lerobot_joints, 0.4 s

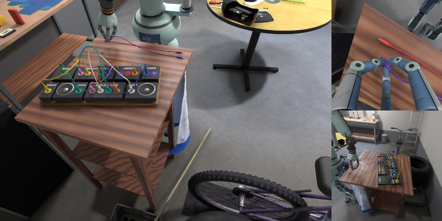R joints 12 6 134 -27 32 -74, 299 -135 919, -2 -27 -96, 6 96 -28, 9, tips 0 -15 145, 10 5 146, -11 5 146. Torso joints 244. Base. Camera 1146 456 1478, -60 -21 -77, -27 96 -5
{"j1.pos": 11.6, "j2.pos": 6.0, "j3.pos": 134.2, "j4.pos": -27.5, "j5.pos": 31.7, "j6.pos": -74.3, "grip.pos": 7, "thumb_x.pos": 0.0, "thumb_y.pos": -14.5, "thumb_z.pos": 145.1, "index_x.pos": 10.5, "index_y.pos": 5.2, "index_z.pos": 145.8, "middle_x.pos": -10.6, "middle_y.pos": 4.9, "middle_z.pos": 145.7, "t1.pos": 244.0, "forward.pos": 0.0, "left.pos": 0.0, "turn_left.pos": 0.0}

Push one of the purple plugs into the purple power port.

{"j1.pos": 16.0, "j2.pos": 5.1, "j3.pos": 130.7, "j4.pos": -17.8, "j5.pos": 34.0, "j6.pos": -87.0, "grip.pos": 0, "thumb_x.pos": 0.0, "thumb_y.pos": -3.3, "thumb_z.pos": 139.2, "index_x.pos": -8.7, "index_y.pos": -2.6, "index_z.pos": 133.8, "middle_x.pos": 8.4, "middle_y.pos": -3.0, "middle_z.pos": 133.8, "t1.pos": 244.0, "forward.pos": -0.2, "left.pos": -0.1, "turn_left.pos": 0.0}
